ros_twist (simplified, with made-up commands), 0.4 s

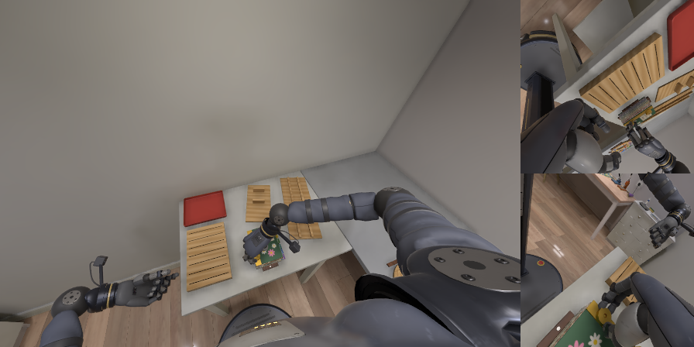R 334 -80 71, 0 -1 -100, -24 97 -1, 12, tips 3 33 122, 24 59 124, 5 61 125, -10 40 59, -21 40 53. L 345 202 152, 0 -98 17, 0 17 98, 19, tips 15 -23 124, 15 -71 125, 7 -43 74, -10 -40 66, -21 -39 59. Base. Camera 126 -24 772, 64 -21 -74, -31 -95 0

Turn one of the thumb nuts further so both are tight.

right_twist: {linear: {x: -0.001, y: 0.003, z: 0.001}, angular: {x: 0.02, y: -0.01, z: -1.05}}
right_gripper: {position: 0.000}
right_thumb: {thumb_x: -0.013, thumb_y: 0.003, thumb_z: 0.003}
right_index: {index_x: -0.001, index_y: -0.005, index_z: 0.001}
right_middle: {middle_x: 0.000, middle_y: 0.000, middle_z: 0.000}
right_ring: {ring_x: -0.002, ring_y: 0.002, ring_z: -0.002}
right_little: {little_x: -0.001, little_y: 0.004, little_z: -0.004}
left_twist: {linear: {x: 0.000, y: 0.000, z: 0.000}, angular: {x: 0.00, y: 0.00, z: 0.00}}
left_gripper: {position: 0.019}
left_thumb: {thumb_x: 0.000, thumb_y: 0.000, thumb_z: 0.000}
left_index: {index_x: 0.000, index_y: 0.000, index_z: 0.000}
left_middle: {middle_x: 0.000, middle_y: 0.000, middle_z: 0.000}
left_ring: {ring_x: 0.000, ring_y: 0.000, ring_z: 0.000}
left_little: {little_x: 0.000, little_y: 0.000, little_z: 0.000}
cmd_vel: {linear: {x: 0.000, y: 0.000}, angular: {z: 0.000}}
